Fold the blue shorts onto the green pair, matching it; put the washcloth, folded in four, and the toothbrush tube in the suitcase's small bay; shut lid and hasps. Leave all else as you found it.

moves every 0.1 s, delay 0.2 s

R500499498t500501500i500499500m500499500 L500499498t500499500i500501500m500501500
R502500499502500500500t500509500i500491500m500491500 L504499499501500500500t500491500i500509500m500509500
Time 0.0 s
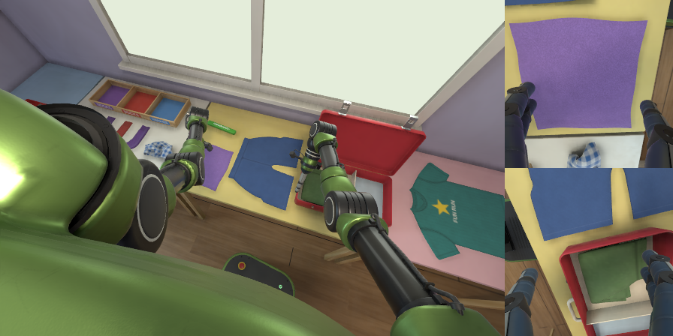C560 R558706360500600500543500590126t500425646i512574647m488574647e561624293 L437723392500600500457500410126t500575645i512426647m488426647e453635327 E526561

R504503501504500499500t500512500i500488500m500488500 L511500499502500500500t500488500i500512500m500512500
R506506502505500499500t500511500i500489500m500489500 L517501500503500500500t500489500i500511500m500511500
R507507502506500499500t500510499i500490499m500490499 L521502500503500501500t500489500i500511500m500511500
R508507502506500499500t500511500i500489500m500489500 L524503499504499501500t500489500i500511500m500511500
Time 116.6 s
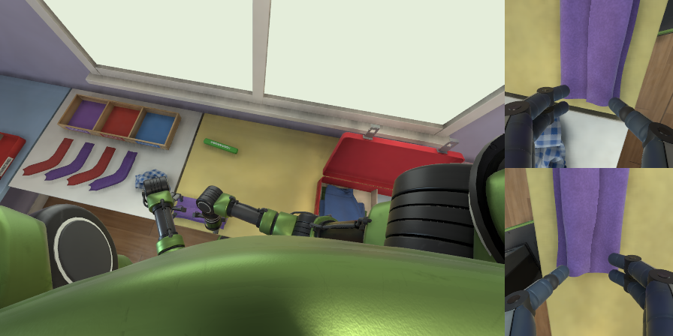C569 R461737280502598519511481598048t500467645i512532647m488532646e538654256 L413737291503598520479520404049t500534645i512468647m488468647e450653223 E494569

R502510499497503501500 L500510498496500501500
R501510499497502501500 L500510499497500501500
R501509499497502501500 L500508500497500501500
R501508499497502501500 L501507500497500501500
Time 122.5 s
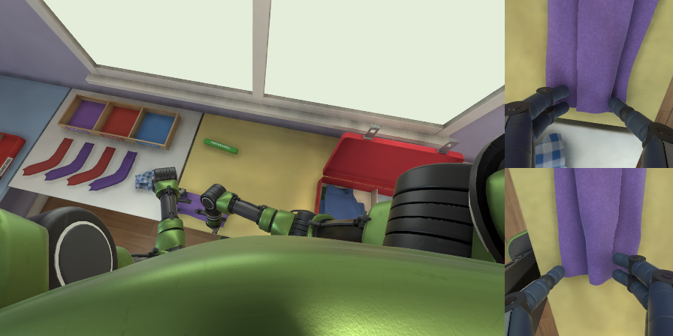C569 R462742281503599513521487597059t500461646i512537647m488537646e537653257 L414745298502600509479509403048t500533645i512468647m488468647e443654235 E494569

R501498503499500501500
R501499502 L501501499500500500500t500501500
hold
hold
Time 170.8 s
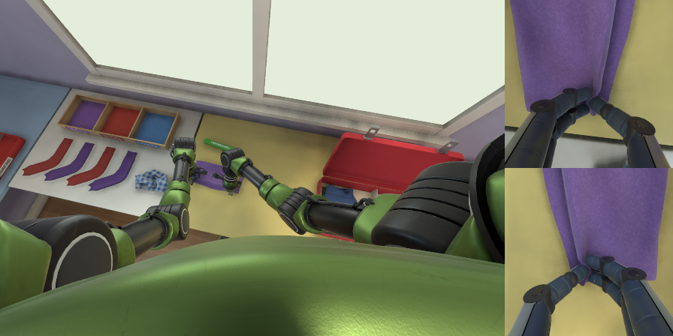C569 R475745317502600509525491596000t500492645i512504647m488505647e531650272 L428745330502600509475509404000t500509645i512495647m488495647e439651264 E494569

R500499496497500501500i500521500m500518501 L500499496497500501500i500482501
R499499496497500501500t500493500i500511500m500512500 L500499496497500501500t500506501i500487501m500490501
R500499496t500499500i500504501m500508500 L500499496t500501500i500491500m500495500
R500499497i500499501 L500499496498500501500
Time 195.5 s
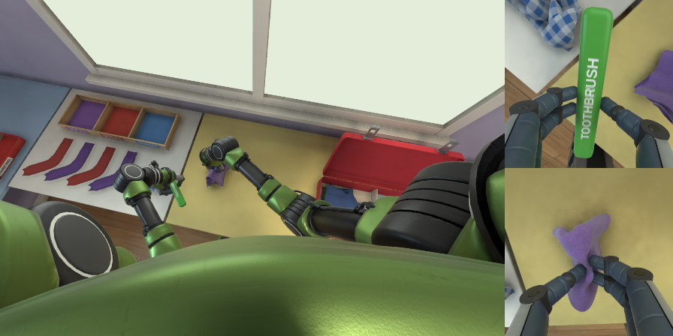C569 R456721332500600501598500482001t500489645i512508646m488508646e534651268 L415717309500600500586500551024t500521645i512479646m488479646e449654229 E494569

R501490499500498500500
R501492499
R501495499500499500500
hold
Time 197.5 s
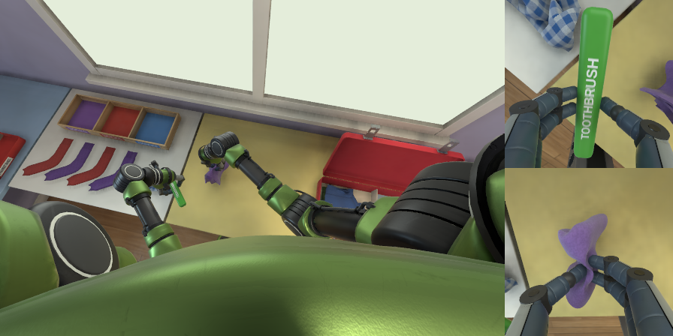C569 R457716332500600500599500486001t500489645i512508646m488508646e534651268 L415717309500600500586500551024t500521645i512479646m488479646e449654229 E494569

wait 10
R501498499
R504496498
R508493497500501500500
R512491495500502500500
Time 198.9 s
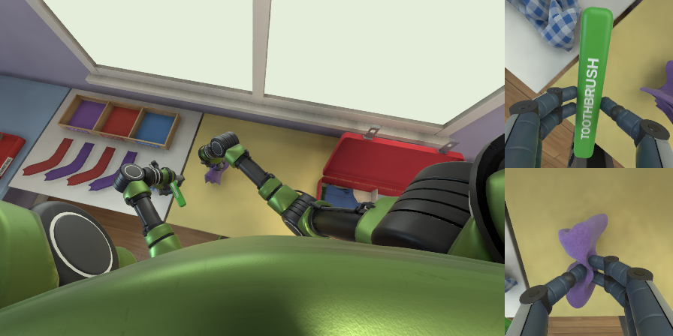C569 R457715332500600500599500486001t500489645i512508646m488508646e534651268 L415717309500600500586500551024t500521645i512479646m488479646e449654229 E494569

R515489494500502500500
R518487493500503500500
R521486492500503500500
R524484491500504500500
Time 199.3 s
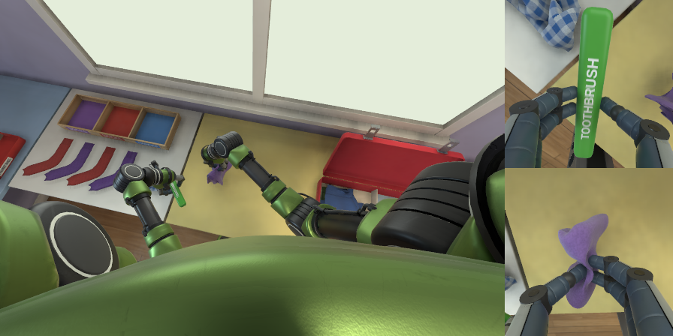C569 R461712330500600500599500483001t500489645i512508646m488508646e537652265 L415717309500600500586500551024t500521645i512479646m488479646e449654229 E494569

R528483490500504500500
R532484488500505499500
R536486486500506499500
R539488484500507499500
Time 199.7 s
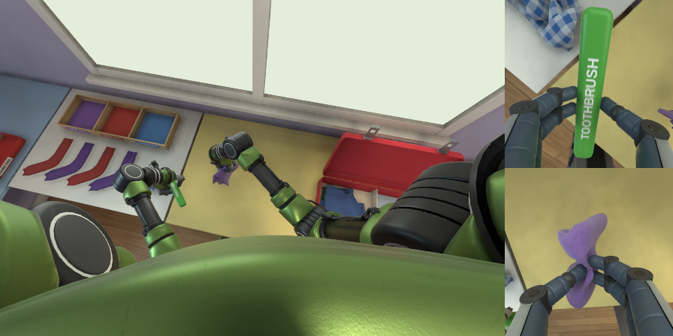C569 R470707328499600500598501479001t500489645i512508646m488508646e543654260 L415717309500600500586500551024t500521645i512479646m488479646e449654229 E494569

R542490483500507500500
R543491482500508500500
R543492481500508500500
R542493481500508499500
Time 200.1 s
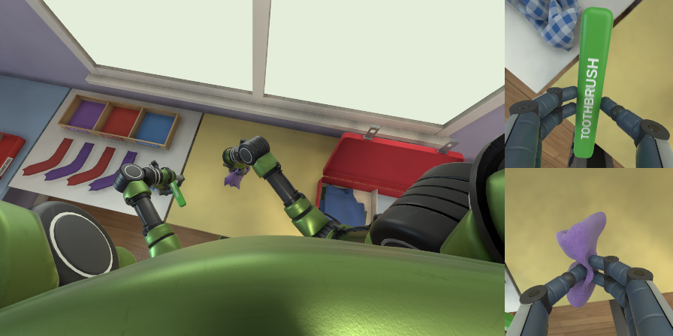C569 R484703322500600500596500471001t500489645i512508646m488508646e552655250 L415717309500600500586500551024t500521645i512479646m488479646e449654229 E494569

R541494481500508499500
R538496482500507499500
R535496483500507500500
R530497484500506500500
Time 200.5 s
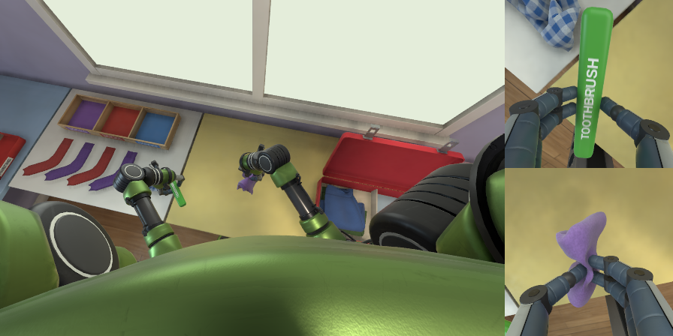C569 R498700316500600500592500461001t500489645i512508646m488508646e559653238 L414717309500600500586500551024t500521645i512479646m488479646e448654229 E494569

R527498486500505500500
R523499488500504499500
R520499490500504499500
R516499491
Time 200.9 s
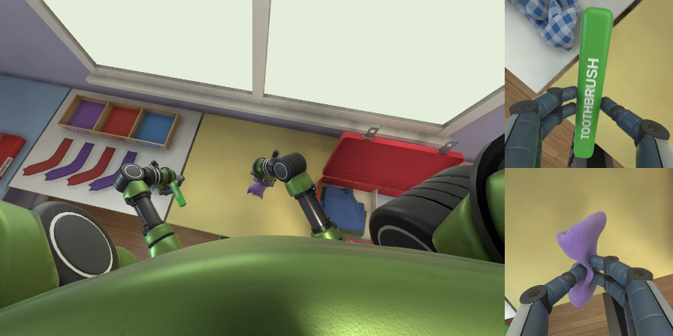C569 R509699311499600500589501455001t500490645i512508646m488508646e563651227 L414717309500600500586500551024t500521645i512479646m488479646e448654230 E494569

R513499493500502500500
R509500495
R504500497500501500500
hold
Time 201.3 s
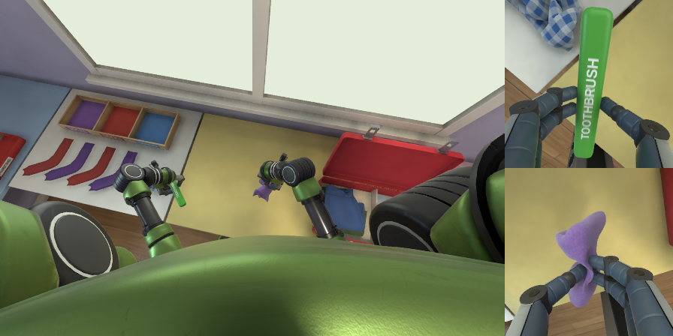C569 R514699308500600500588500452001t500490645i512508646m488508646e564649221 L414717309500600500586500551024t500521645i512479646m488479646e448654230 E494569

hold
hold
hold
hold
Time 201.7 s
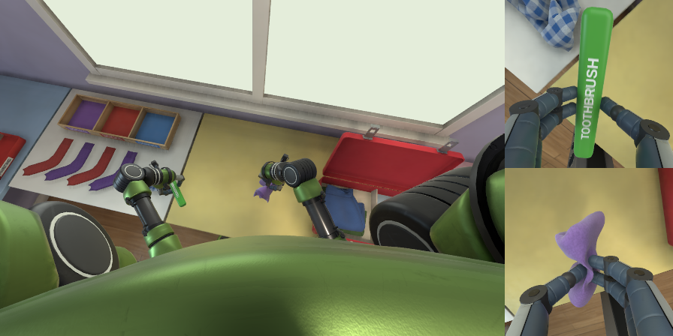C569 R515699307500600500587500451001t500490645i512508646m488508646e564648220 L414717309500600500586500551024t500521645i512479646m488479646e448654230 E494569

B499497496
B497491487
B494482475
B491474464
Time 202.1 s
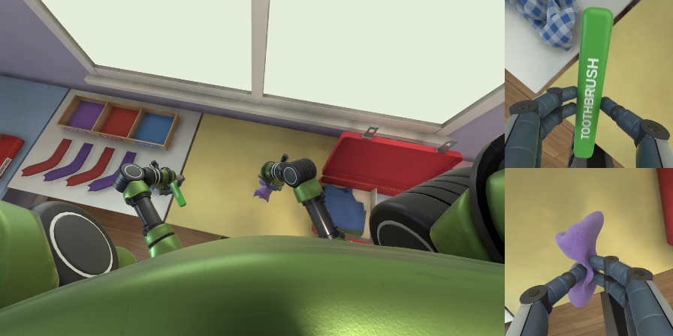C569 R516699307500600500587500451001t500490645i512508646m488508646e565648219 L415717309501600500586500551024t500521645i512479646m488479646e449654229 E494569

B489466453
B486460444
B483455436
B481451430
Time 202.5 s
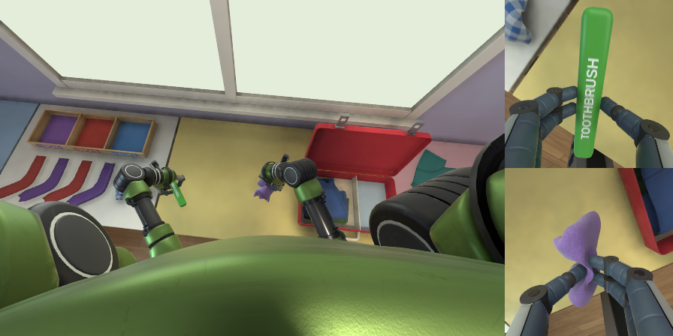C569 R529694308500600500586500450001t500490645i512508646m488508646e574643220 L428712311501600500587500550024t500521645i512479646m488479646e459649230 E494569

B481448425
B480446423
B479446422
B480447424
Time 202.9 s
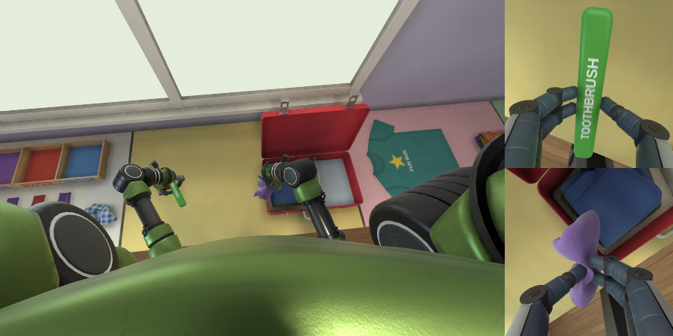C569 R528698310500600500586500449001t500490645i512508646m488508646e572647223 L428716315500600500588500548024t500521645i512479646m488479646e456653233 E494569

B481449427
B483452433
L498500499501500500500 B484458440
Rt500514493 L498500499 B487464448
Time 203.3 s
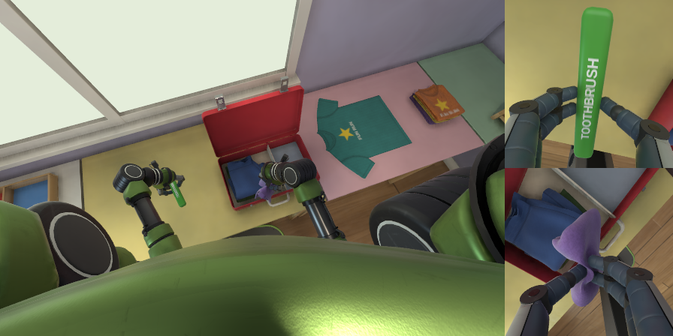C568 R519699308500600500586500448001t500490645i512508646m488508646e563648221 L419717313500600500588500548024t500521645i512479646m488479646e447654232 E494569

B490470457
B493478469
B495486481
B498494492
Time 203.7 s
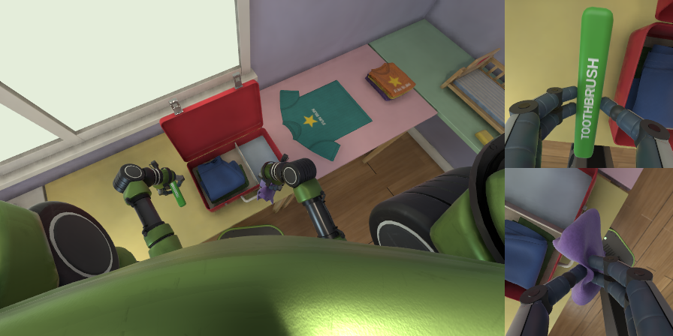C569 R520700312500600500587500450000t500490645i512507646m488508646e566649224 L419717315500600500587500550024t500521645i512479646m488479646e450654234 E494569

hold
hold
hold
hold
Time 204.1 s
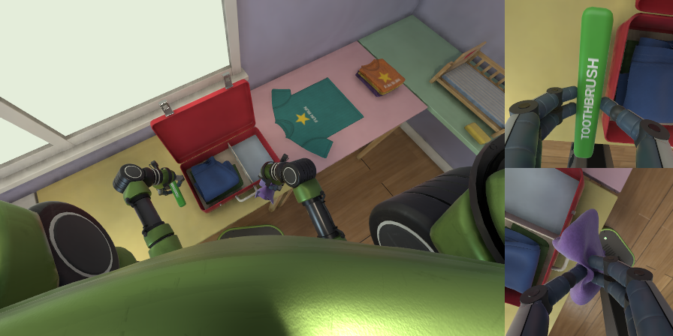C569 R519699308500600500587500451000t500490645i512507646m488508646e568648221 L418717310500600500586500551024t500521645i512479646m488479646e452654230 E494569

hold
hold
hold
hold
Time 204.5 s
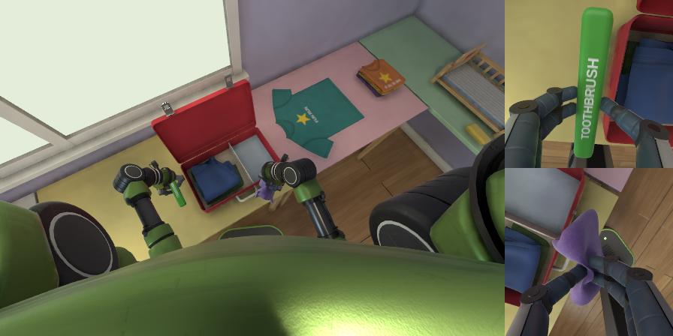C569 R520699308500600500587500451000t500490645i512507646m488508646e569648220 L419717310500600500586500551024t500521645i512479646m488479646e453654230 E494569

hold
hold
hold
hold
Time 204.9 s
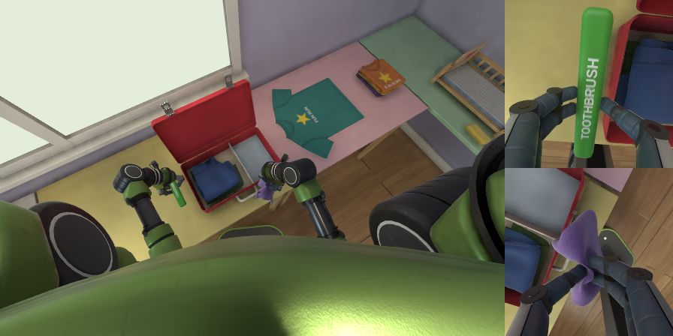C569 R520699308500600500587500451000t500490645i512507646m488508646e569648220 L419717310500600500586500551024t500521645i512479646m488479646e453654230 E494569

hold
hold
hold
hold
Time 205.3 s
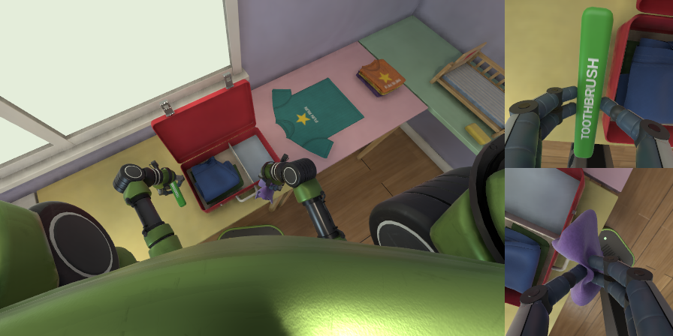C569 R520699308500600500587500451000t500490645i512507646m488508646e569648220 L419717310500600500586500551024t500521645i512479646m488479646e453654230 E494569

R502501500500501500500
R504502501500502500500
R506503501500503500500
R506503502500504500500
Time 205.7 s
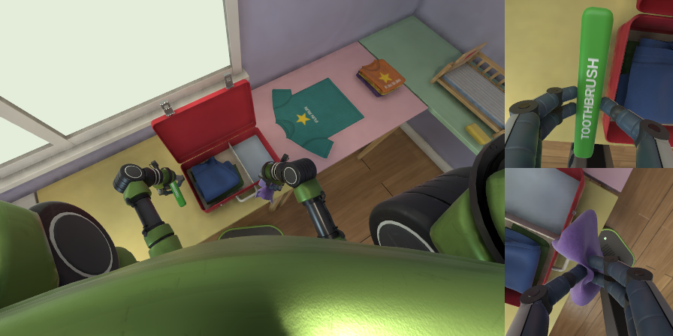C569 R520700308500600500587500451000t500490645i512507646m488508646e569648220 L419717310500600500586500551024t500521645i512479646m488479646e453654230 E494569

R506503502500504500500
R507504502500504500500
R508505502500505500500
R508506502501506500500
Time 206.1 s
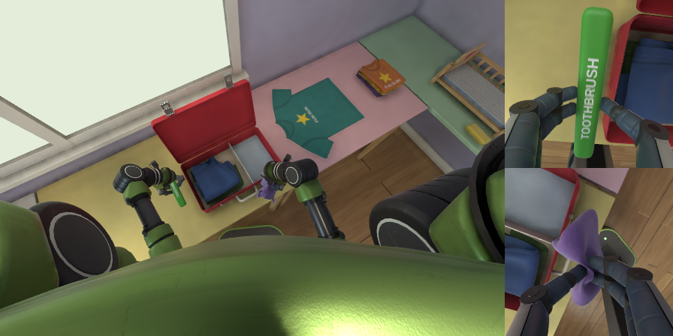C569 R522701309500600500585500447000t500490645i512507646m488508646e568648220 L419717310500600500586500551024t500521645i512479646m488479646e453654230 E494569

R508506503501506500500
R509507503500506500500
R509508503500507500500
R509509503500508500500
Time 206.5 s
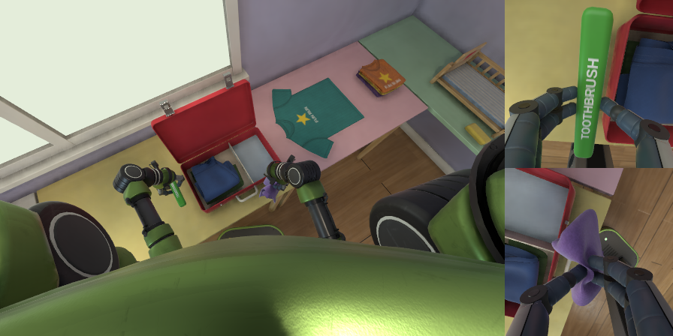C569 R525703310500600500581500441000t500490645i512507646m488508646e567648218 L419717310500600500586500551024t500521645i512479646m488479646e453654230 E494569

R508510503500509500500
R508511503500509499500
R506512505500510499500
R504513508499510499500
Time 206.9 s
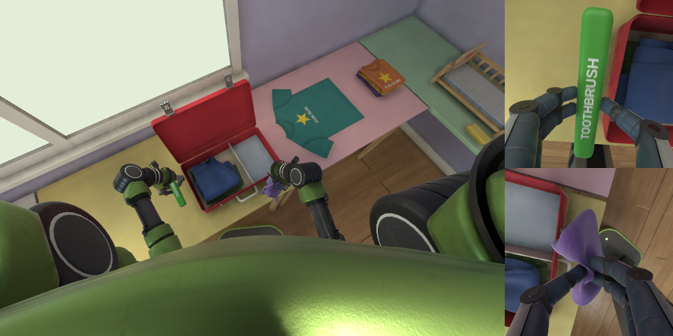C569 R528706311500600500576500435000t500490645i512507646m488508646e566648217 L419717310500600500586500551024t500521645i512479646m488479646e453654230 E494569

R500514514499511498500
R496514519498511498500
R492512522498508497500
R490510523497505497500
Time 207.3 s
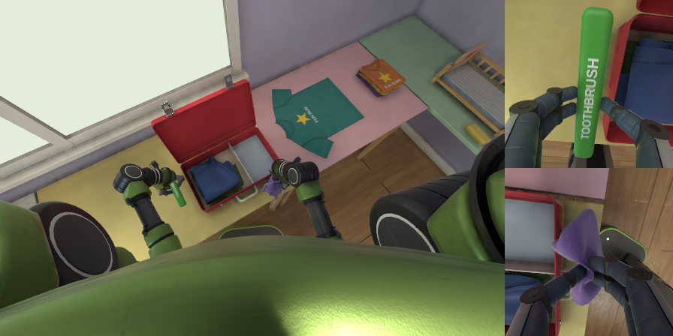C569 R529711315501600498567498426000t500490644i512507646m488508646e565649220 L419717310500600500586500551024t500521645i512479646m488479646e453654230 E494569

R487507524496503496500
R486506524496502496500
R485506524496502497500
R485507523496502497500
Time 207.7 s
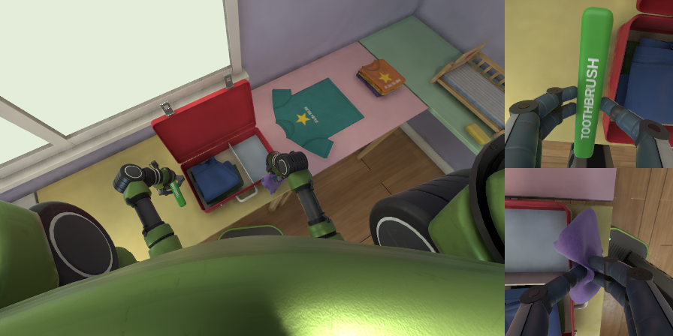C569 R525715324505600494560492421000t500490644i512507646m488508646e563652231 L419717310500600500586500551024t500521645i512479646m488479646e453654230 E494569

R486508522495501497500
R487510520495500497500
R489511519496500497500
R490512517496500497500
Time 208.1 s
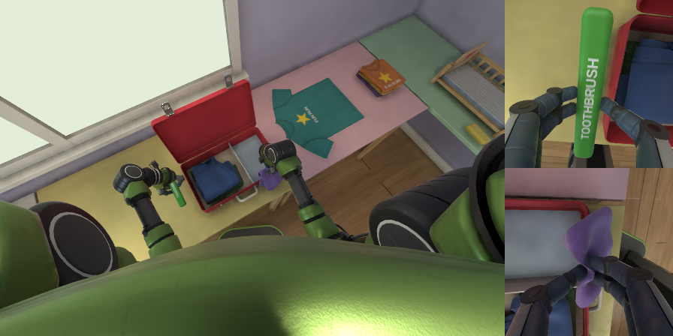C569 R521718331508599488558486420000t500490644i512508646m488508646e559654244 L419717310500600500586500551024t500521645i512479646m488479646e453654230 E494569

R491512515496500497500
R492513514497500497500
R493512513497500498500
R493511511498500498500
